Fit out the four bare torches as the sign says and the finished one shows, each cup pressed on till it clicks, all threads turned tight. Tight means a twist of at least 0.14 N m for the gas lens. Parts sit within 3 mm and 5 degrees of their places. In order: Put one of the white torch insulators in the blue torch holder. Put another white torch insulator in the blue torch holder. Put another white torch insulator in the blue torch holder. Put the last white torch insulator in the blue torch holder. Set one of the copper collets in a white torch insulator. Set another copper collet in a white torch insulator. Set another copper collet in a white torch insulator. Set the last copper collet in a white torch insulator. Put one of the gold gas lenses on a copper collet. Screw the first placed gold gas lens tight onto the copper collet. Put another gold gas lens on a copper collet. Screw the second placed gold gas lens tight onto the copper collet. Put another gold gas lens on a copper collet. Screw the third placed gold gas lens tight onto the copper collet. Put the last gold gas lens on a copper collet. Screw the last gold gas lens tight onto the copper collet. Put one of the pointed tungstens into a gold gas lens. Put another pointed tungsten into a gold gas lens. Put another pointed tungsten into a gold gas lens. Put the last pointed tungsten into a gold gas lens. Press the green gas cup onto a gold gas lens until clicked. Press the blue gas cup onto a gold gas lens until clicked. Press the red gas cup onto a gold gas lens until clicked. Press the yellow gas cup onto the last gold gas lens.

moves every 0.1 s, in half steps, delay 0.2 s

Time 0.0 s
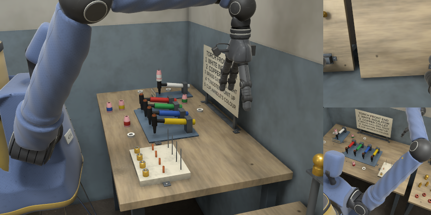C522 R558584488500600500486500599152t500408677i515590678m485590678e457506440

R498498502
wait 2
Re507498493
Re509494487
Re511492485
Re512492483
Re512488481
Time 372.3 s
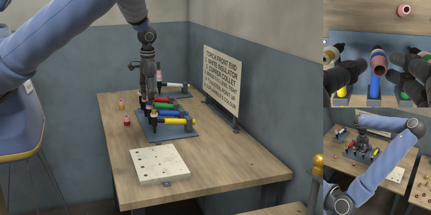C522 R485614568500600504474496596032t500472676i515528677m485526677e474493461

R498480502m500498500
R498462502m500499500
R498442502m500499500e477474490
R494434501t500499500i500501500m500501500e473468492
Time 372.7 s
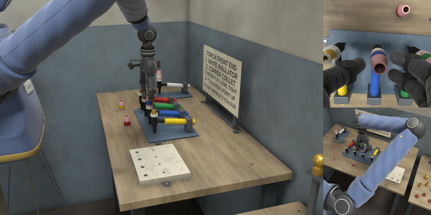C522 R485611568500600504474496596035t500471677i515528678m485528678e473491460

R484448505
R471474512
R446508519498500500500
R424530526496500500500
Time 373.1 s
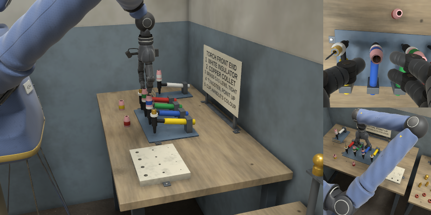C522 R482601568500600504474496596036t500470677i515528678m485529678e469486460

R411550527496500500500e518510548
R415564527496500500500e523516554
R430578522e531530555
R448584516498500502500e536540549
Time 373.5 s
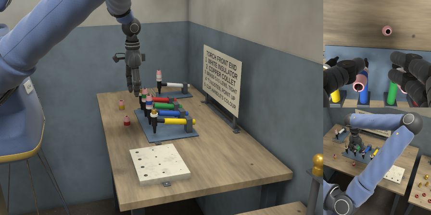C522 R468609573501600501474499597036t500470677i515529678m485529678e471486467

R469570507
R486548505
R494522501
hold
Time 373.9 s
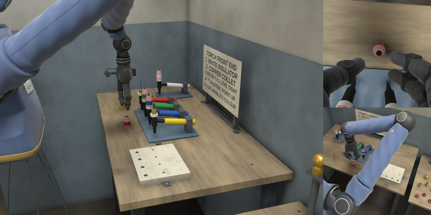C522 R459625576500600500474500597036t500470677i515529678m485529678e477492478

hold
hold
R498512502
R498528502
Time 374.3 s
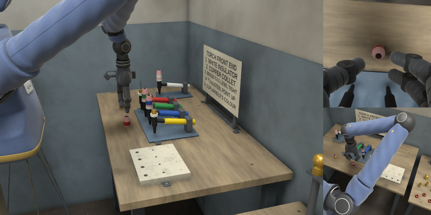C522 R458627576500600500474500597036t500470677i515529678m485529678e479494479

R498540502
R498542502e517526515
R498540502
R498534502t500505500i500495500m500496500
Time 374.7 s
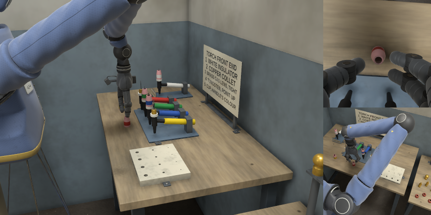C522 R458635576500600500474500597036t500470677i515529678m485529678e482499482

R498528500500500498500i500494500m500495500
R498522500t500505500m500495500
R498512502t500505500i500494500m500495500
R498502502t500505500i500494500m500495500
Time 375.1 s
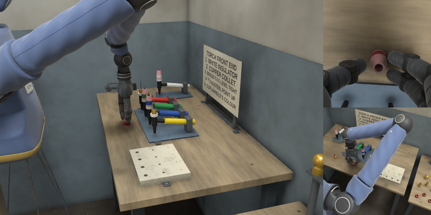C522 R458641576500600500474500597029t500474677i515525678m485525678e484503484

Rt500505500i500494500m500495500
Rt500501500i500499500m500495500
Ri500500499m500495500
Rm500494500
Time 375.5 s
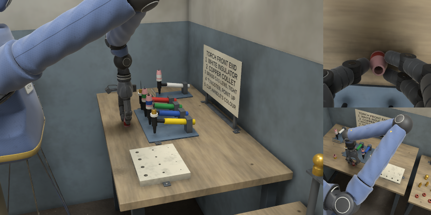C522 R458642576500600500474500597020t500478677i515520679m485520678e485504485

Rt500505498i500495498m500498499
Rt500511497i500491498m500495498
Rt500511496
Rt500511496i500492498m500493497
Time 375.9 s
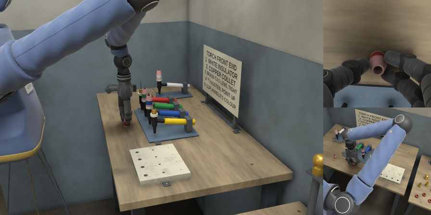C522 R458642576500600500474500597018t500478677i515519678m485518678e485504485

Rt500511496i500491497
Rm500492497
R498496502t500511496i500490497
R498482502m500492497
